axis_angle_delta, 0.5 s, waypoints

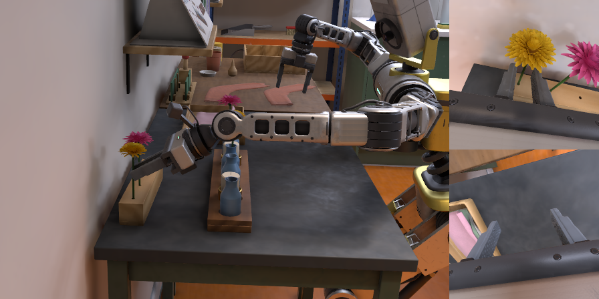R 352 -325 912, 17 2 -98, -98 -11 -17, 80. L 645 519 912, 86 10 -50, 11 -99 1, 24. Base. Camera 346 1585 1352, 11 -94 -33, -99 -13 3

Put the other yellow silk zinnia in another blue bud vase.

right position: 0.0 0.1 0.0
left position: 1.2 0.2 -0.6; rotation: 0.69 -0.65 0.32 0.1; gripper: 2.0
